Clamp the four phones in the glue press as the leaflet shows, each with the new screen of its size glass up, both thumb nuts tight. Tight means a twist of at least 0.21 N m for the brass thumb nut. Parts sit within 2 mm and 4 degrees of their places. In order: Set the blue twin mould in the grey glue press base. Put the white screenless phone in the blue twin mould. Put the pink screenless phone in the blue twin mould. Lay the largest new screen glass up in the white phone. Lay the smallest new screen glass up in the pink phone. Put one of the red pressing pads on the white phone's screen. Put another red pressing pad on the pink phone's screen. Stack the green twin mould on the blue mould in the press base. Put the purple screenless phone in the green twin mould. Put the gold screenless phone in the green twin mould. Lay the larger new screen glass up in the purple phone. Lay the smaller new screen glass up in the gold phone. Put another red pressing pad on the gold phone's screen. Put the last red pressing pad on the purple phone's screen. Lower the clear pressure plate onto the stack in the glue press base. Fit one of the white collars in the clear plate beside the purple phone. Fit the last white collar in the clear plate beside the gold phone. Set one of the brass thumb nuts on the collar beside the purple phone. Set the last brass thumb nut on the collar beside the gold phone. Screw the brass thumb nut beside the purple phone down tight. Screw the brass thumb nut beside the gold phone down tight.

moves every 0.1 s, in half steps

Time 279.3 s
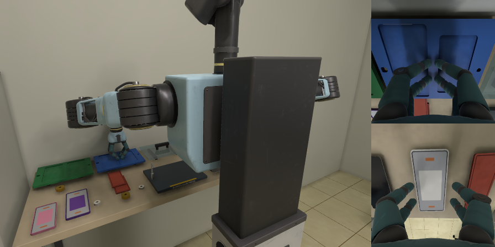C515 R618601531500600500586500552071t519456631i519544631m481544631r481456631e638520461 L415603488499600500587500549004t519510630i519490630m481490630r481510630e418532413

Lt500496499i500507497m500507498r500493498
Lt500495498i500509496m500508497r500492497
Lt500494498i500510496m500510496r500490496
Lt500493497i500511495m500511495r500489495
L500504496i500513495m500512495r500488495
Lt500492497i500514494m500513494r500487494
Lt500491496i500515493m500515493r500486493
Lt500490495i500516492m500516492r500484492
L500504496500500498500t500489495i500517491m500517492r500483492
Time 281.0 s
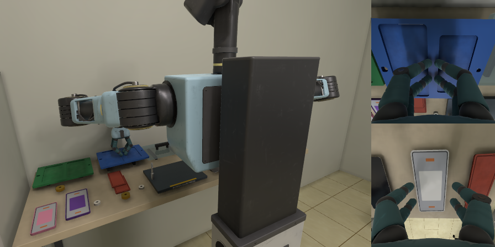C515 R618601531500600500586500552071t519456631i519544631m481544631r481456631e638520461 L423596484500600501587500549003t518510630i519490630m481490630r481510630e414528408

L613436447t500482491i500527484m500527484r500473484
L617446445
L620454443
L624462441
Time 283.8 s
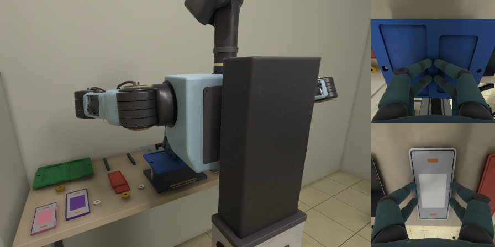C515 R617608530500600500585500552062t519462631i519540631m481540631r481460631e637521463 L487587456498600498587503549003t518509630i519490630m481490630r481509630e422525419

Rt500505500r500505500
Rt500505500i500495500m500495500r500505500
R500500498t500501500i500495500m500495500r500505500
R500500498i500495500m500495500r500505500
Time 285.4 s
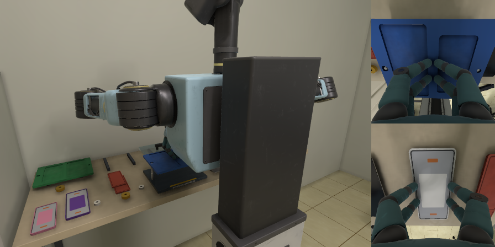C515 R617608530500600500585500552055t519464631i519535631m481535631r481464631e637521463 L487587456498600498587503549003t518509630i519490630m481490630r481509630e422526419

L500530496
L498532498
L498530498
L500530498
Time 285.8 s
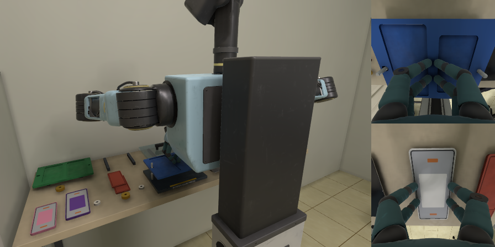C515 R617608530500600500585500552055t519464631i519535631m481535631r481464631e637521463 L487593456498600498587503549003t518509630i519490630m481490630r481509630e422528419

L500532496
L500532498
L498532498
L500530498
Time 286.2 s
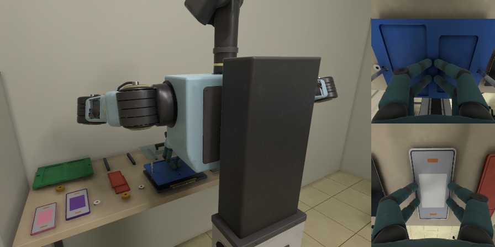C515 R617608530500600500585500552055t519464631i519535631m481535631r481464631e637521463 L487599456498600498587503549003t518509630i519490630m481490630r481509630e423531419

L500528498
L500526496
hold
L500506498
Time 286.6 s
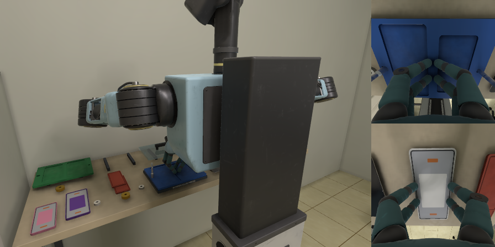C515 R617608530500600500585500552055t519464631i519535631m481535631r481464631e637521463 L487604456498600498587503549003t518509630i519490630m481490630r481509630e423533419

L500502498
hold
hold
L500498498
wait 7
R484486490 Lt500483491m500527483r500475484
R467470477 L500500498t500489494i500519489m500519489r500482490
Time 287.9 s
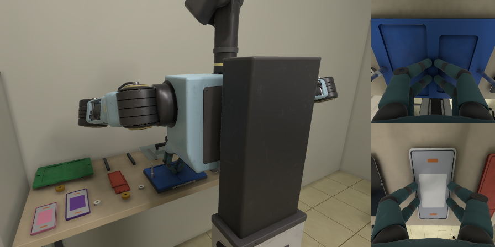C515 R616607529500600500585500552055t519464631i519535631m481535631r481464631e637521463 L487604456498600498587503549003t518509630i519490630m481490630r481509630e423533419

R437458462 Lt500500499i500504497m500504497r500497498
R413454448 L498502498t500507501i500494500m500494500r500507501
R396458437 Lt500509502i500493501m500493501r500509502
R388460433500502500500 L498494498t500509502i500492501m500492501r500510502
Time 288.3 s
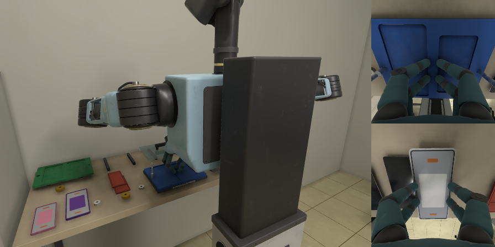C515 R601600521500600500585499552055t519464631i519535631m481535631r481464631e639519459 L487604456498600498587503549014t518516631i519486630m481485630r481514630e423533419

R386464431 L496466496i500495501m500496501r500508502
R384464431 L492434494t500506500i500493500m500493500r500507500
R384464431 L472408483t500516500i500483500m500483500r500517500
R384464431 L449402471t500518500i500481500m500481500r500517500
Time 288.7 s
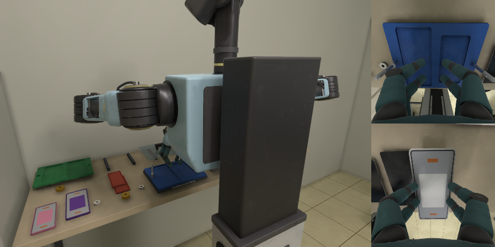C515 R583595511501600501586499552055t519464631i519535631m481535631r481464631e638520461 L486595455498600499587502549030t518524631i519478631m481478631r481523631e421529418

R384464431 L419418454
R384464431 L397446441
R384466431 L384472433t500502500
R386466431498502502500e444520567 L380490431500498500500
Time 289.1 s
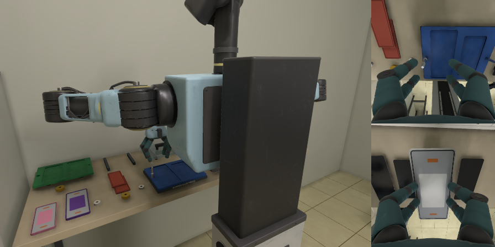C515 R561588498501600500586499552055t519464631i519535631m481535631r481464631e633523469 L467583445499600499587501549058t518537631i519463631m481464631r481536631e410523401

R386466431e432516572 L380502429
R388464431 L380510427
R388466431500500500500 L382516425
R388466431 L382520423498500500500
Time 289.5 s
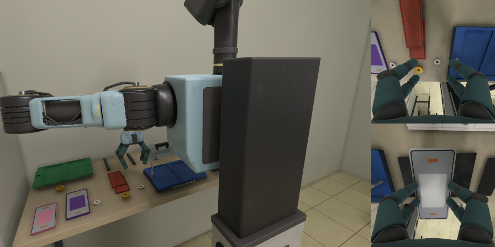C515 R541582487501600500586499551055t519464631i519535631m481535631r481464631e619526482 L447585433499600500587501550058t518537631i519463631m481463631r481536631e404522373

R386468431 L384524423
R386472433 L384526421
R386480431 L386528419
R384488431 L388528419
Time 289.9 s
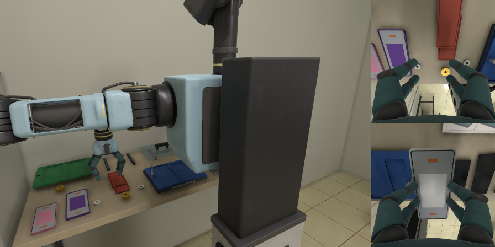C515 R523578477501600500586499551055t519464631i519535631m481535631r481464631e597528493 L429589422500600500587500550058t518537631i519463631m481463631r481536631e409521349

R386500431500502502500 L392528419
R386510431 L392528417
R388522433 L392528417500500500500
R390530433 L394528415e537498445
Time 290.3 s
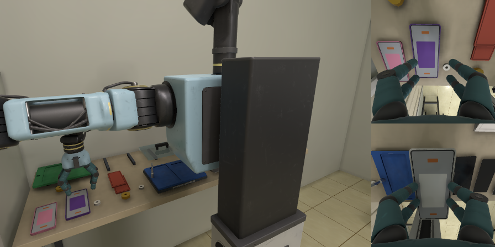C515 R500580463501600500587499550055t519464631i519535631m481535631r481464631e572531495 L407595406500600500587500550058t518537631i519463631m481463631r481536631e417519334

R392538435e379514471 L396526417e533502457
R398540437 L402524419500498502500e525504469
R411534448 L416522430
R433528460 L435518444
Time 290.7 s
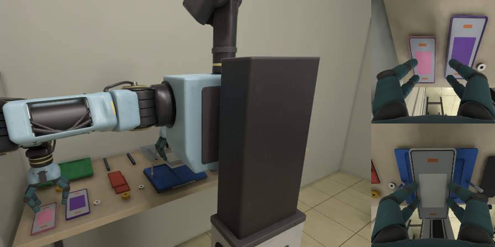C515 R482587453502600500587498550055t519464631i519535631m481535631r481464631e551533489 L390600392501600500586499550058t518537631i519463631m481463631r481536631e422519328

R461516477 L463508467500500502500
L484502486
hold
hold
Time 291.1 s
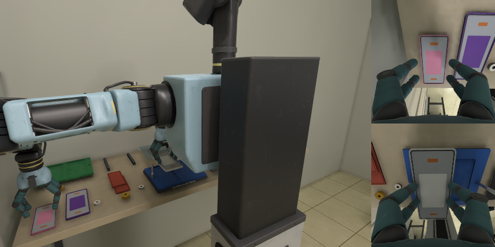C515 R479588451501600500587499550055t519464631i519535631m481535631r481464631e546534487 L386601390500600500586500550058t518537631i519463631m481463631r481536631e422518328

hold
hold
L502498498
L504498498
R504498498
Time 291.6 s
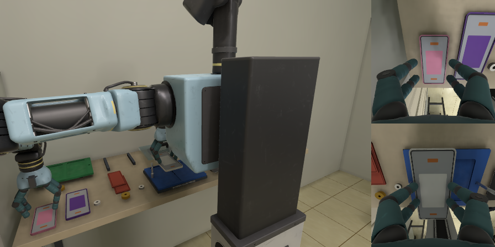C515 R479588451500600500587500550055t519464631i519535631m481535631r481464631e546534487 L386601390500600500586500550058t518537631i519463631m481463631r481536631e422518328

hold
L504498500
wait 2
R498514496
R494532490500500498500
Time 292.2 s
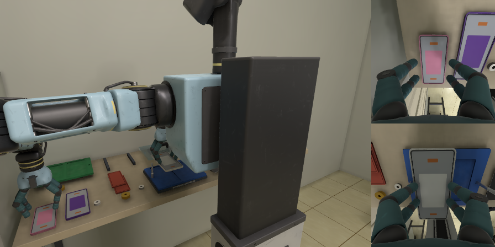C515 R479588451500600500587500550055t519464631i519535631m481535631r481464631e546534487 L386601390500600500586500550058t518537631i519463631m481463631r481536631e422518328

R492550488500500496500
R494556490500500494500
R498552492
R500544496
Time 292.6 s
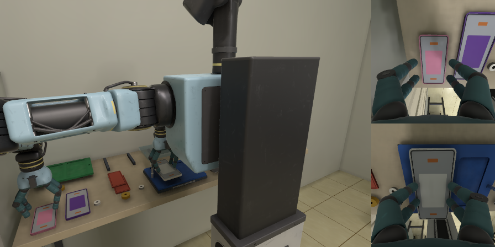C515 R477598449504600500587497550055t519464631i519535631m481535631r481464631e543538484 L386601390500600500586500550058t518537631i519463631m481463631r481536631e422518328

R502528500500500500500
R502514500
R500504502
R500500504 L502500498
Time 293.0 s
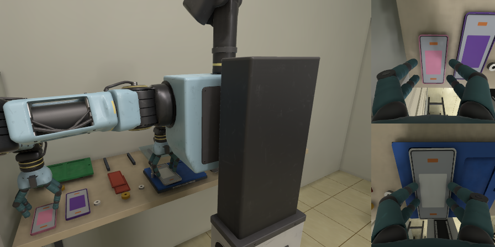C515 R477602449504600500587497550055t519464631i519535631m481535631r481464631e543540483 L386601390500600500586500550058t518537631i519463631m481463631r481536631e422518328

R500500502502500500500 L504514498
R500500500504500502500 L504528500
R500500498 L504536500
R498498496 L502534500t500495500i500505501m500505501r500495500
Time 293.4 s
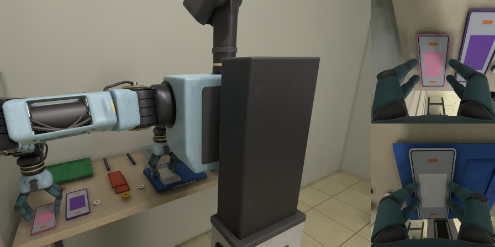C515 R476602449503600501587496550055t519464631i519535631m481535631r481464631e543540483 L387605390500600500586500550058t518537631i519463631m481463631r481536631e421518329

R500500498498500504500 L502524500
R502502498496500506500 Lt500495500i500505500m500505500r500495500
R506504500 L504502498t500495500i500505500m500505500r500495500
R506502500498500504500 Lt500495500i500505500m500505500r500495500
